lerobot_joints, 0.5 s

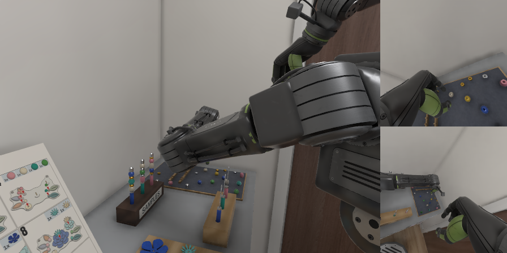R joints 155 10 -100 119 113 -73 103, 292 42 369, 0 0 -100, 100 0 0, 15, tips 15 26 125, 15 68 125, 7 43 74, -10 40 66, -22 39 60. L joints 61 22 -60 74 45 -64 23, 627 84 70, 0 0 -100, -93 37 0, 13, tips 15 -27 124, 15 -67 125, 7 -43 74, -10 -40 66, -21 -39 60. Torso joints 472. Base. Camera -179 513 404, 90 -39 -21, -39 -92 3
{"right_j1.pos": 155.0, "right_j2.pos": 9.7, "right_j3.pos": -99.9, "right_j4.pos": 118.9, "right_j5.pos": 112.7, "right_j6.pos": -73.3, "right_j7.pos": 103.4, "right_grip.pos": 15, "right_thumb_x.pos": 14.6, "right_thumb_y.pos": 25.8, "right_thumb_z.pos": 124.7, "right_index_x.pos": 15.2, "right_index_y.pos": 67.7, "right_index_z.pos": 125.5, "right_middle_x.pos": 6.6, "right_middle_y.pos": 43.4, "right_middle_z.pos": 74.0, "right_ring_x.pos": -10.0, "right_ring_y.pos": 39.8, "right_ring_z.pos": 65.9, "right_little_x.pos": -21.5, "right_little_y.pos": 39.3, "right_little_z.pos": 59.6, "left_j1.pos": 61.4, "left_j2.pos": 21.9, "left_j3.pos": -60.4, "left_j4.pos": 74.1, "left_j5.pos": 45.3, "left_j6.pos": -64.1, "left_j7.pos": 23.3, "left_grip.pos": 14, "left_thumb_x.pos": 15.2, "left_thumb_y.pos": -27.0, "left_thumb_z.pos": 124.1, "left_index_x.pos": 15.4, "left_index_y.pos": -67.3, "left_index_z.pos": 125.2, "left_middle_x.pos": 6.6, "left_middle_y.pos": -43.0, "left_middle_z.pos": 73.7, "left_ring_x.pos": -9.8, "left_ring_y.pos": -39.9, "left_ring_z.pos": 65.8, "left_little_x.pos": -20.9, "left_little_y.pos": -38.7, "left_little_z.pos": 59.6, "t1.pos": 472.1, "forward.pos": 0.0, "left.pos": 0.0, "turn_left.pos": 0.0}

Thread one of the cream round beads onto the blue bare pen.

{"right_j1.pos": 155.0, "right_j2.pos": 9.7, "right_j3.pos": -99.9, "right_j4.pos": 118.9, "right_j5.pos": 112.7, "right_j6.pos": -73.3, "right_j7.pos": 103.4, "right_grip.pos": 15, "right_thumb_x.pos": 14.7, "right_thumb_y.pos": 25.7, "right_thumb_z.pos": 124.7, "right_index_x.pos": 15.1, "right_index_y.pos": 68.5, "right_index_z.pos": 126.0, "right_middle_x.pos": 6.6, "right_middle_y.pos": 43.3, "right_middle_z.pos": 74.0, "right_ring_x.pos": -10.0, "right_ring_y.pos": 39.8, "right_ring_z.pos": 66.0, "right_little_x.pos": -21.3, "right_little_y.pos": 39.3, "right_little_z.pos": 59.7, "left_j1.pos": 62.5, "left_j2.pos": 21.8, "left_j3.pos": -59.1, "left_j4.pos": 66.8, "left_j5.pos": 62.1, "left_j6.pos": -60.0, "left_j7.pos": -5.8, "left_grip.pos": 14, "left_thumb_x.pos": 15.2, "left_thumb_y.pos": -27.1, "left_thumb_z.pos": 124.1, "left_index_x.pos": 14.6, "left_index_y.pos": -66.8, "left_index_z.pos": 124.7, "left_middle_x.pos": 5.7, "left_middle_y.pos": -43.3, "left_middle_z.pos": 73.2, "left_ring_x.pos": -9.8, "left_ring_y.pos": -39.7, "left_ring_z.pos": 66.0, "left_little_x.pos": -20.6, "left_little_y.pos": -38.7, "left_little_z.pos": 59.6, "t1.pos": 472.1, "forward.pos": 0.0, "left.pos": 0.0, "turn_left.pos": 0.0}
